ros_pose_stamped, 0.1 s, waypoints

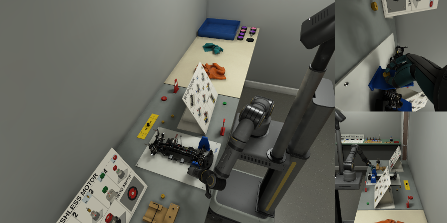R 301 343 51, 11 -58 -81, 99 -1 14, 0, tips 9 31 102, 22 48 104, 5 37 56. Base. Camera 133 944 1066, 32 -66 -68, -92 -39 -6
pose: {position: {x: 0.3010, y: 0.3430, z: 0.0511}, orientation: {x: 0.689, y: 0.655, z: -0.169, w: 0.260}}
gripper: {position: 0.0000}
thumb: {thumb_x: 0.0094, thumb_y: 0.0306, thumb_z: 0.1023}
index: {index_x: 0.0222, index_y: 0.0479, index_z: 0.1041}
middle: {middle_x: 0.0052, middle_y: 0.0365, middle_z: 0.0560}
base: {forward: 0.0000, left: 0.0000, turn_left: 0.000}

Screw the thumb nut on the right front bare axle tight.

pose: {position: {x: 0.2990, y: 0.3417, z: 0.0476}, orientation: {x: 0.706, y: 0.578, z: 0.007, w: 0.410}}
thumb: {thumb_x: 0.0137, thumb_y: 0.0423, thumb_z: 0.0984}
index: {index_x: 0.0162, index_y: 0.0329, index_z: 0.0971}
middle: {middle_x: 0.0052, middle_y: 0.0365, middle_z: 0.0540}
base: {forward: 0.0003, left: -0.0005, turn_left: 0.000}
